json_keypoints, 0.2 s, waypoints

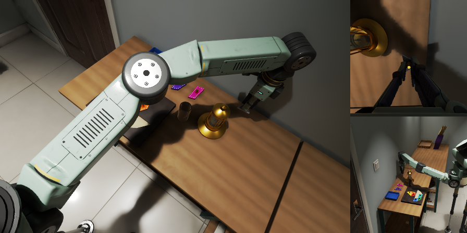R 712 -467 76, 0 0 -100, 90 -43 0, 10. Base. Camera 304 -237 603, 48 2 -88, 23 -97 10
{"arm": {"points": [712.1, -467.4, 196.0, 698.5, -460.7, 76.0, 725.8, -473.8, 76.0]}, "base": [0.0, 0.0, 0.000]}

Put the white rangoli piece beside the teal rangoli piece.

{"arm": {"points": [712.7, -466.6, 214.0, 701.1, -460.8, 94.0, 724.5, -472.1, 94.0]}, "base": [0.0, 0.1, 0.000]}
